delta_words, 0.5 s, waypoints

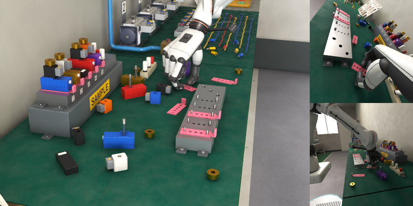R 107 518 1265, -2 100 -1, -69 -2 -72, 10, tips 25 43 156, 25 87 157, 9 62 105, -14 57 94, -30 55 85. Base. Camera 517, 1 41 91, 100 -2 0

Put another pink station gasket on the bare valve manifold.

R right 1 down 2 away 1 tipaway 0 close 10t500505497i501495497m500500492r500500493l501501493 B500500500
